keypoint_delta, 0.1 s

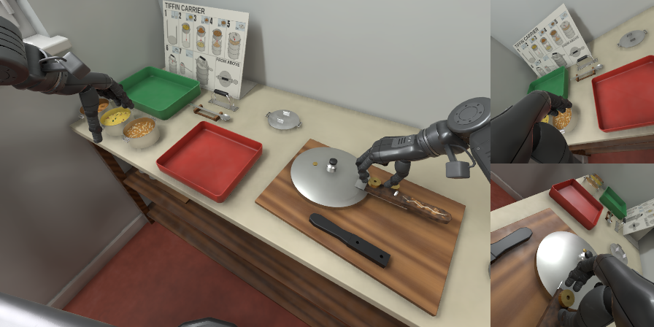R 288 490 366, 1 100 -1, -87 1 49, 34, tips 15 21 124, 24 70 125, 6 71 125, -10 41 63, -22 40 57. L -309 316 428, 0 100 0, -22 0 -97, 96, tips 15 12 123, 21 -106 124, 4 -106 125, -13 -107 122, -28 -104 102. Base. Camera 1368, -5 75 67, 100 7 0

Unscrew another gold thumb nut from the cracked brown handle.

R500499500485500479514499523t500500500i500501501m500501500r500500501l500500500 L500500500500500501500500501 B500500500
